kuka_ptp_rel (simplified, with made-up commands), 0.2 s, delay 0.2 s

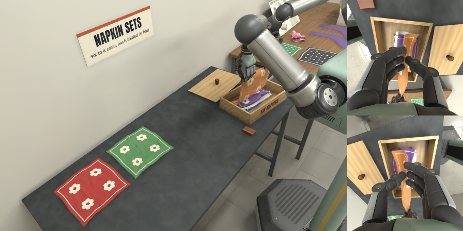R joints 135 22 -123 107 -65 35 -9, 500 -115 213, 0 0 -100, -100 1 0, 0, tips 0 -7 143, 23 6 146, 0 10 146, -23 7 146. L joints 133 18 -120 104 -64 36 -6, 503 78 212, 1 -1 -100, 100 0 1, 0, tips 0 8 144, 23 -6 146, 0 -9 145, -23 -6 145. Torso joints 651. Base. Camera -189 1032 934, 63 -44 -64, -62 -78 -9

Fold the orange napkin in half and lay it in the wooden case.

R: PTP_REL {A1 -0.75, A2 1.03, A3 0.63, A4 3.21, A5 0.52, A6 -2.03, A7 2.37}
L: PTP_REL {A1 -0.80, A2 0.88, A3 0.68, A4 3.13, A5 0.53, A6 -2.05, A7 2.40}
L: GRIP(0.5)
